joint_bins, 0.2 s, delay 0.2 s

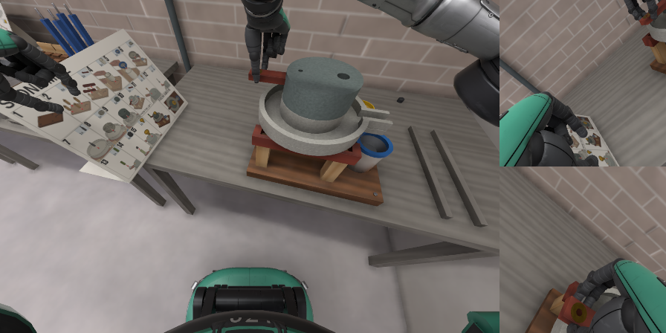R joints 110 21 -79 91 60 -99 78, 590 -21 266, -2 -1 -100, 97 -25 -1, 23, tips 15 26 124, 23 64 126, 6 64 125, -10 43 56, -22 42 51. L joints 16 58 36 129 83 -87 1, 448 330 292, 24 -11 -97, -88 41 -26, 13, tips 15 -27 124, 15 -68 125, 7 -43 74, -10 -40 66, -22 -39 59. Torso joints 159. Base. Head 0 42. Camera 183 0 466, 56 0 -83, 0 -100 0

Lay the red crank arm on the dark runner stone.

128 128 128 128 128 128 128 79 128 126 128 128 130 128 128 130 128 128 128 128 128 128 128 128 128 128 128 128 128 128 36 128 128 128 128 128 128 128 128 128 128 128 128 128 128 128 128 128 128 128 128 128
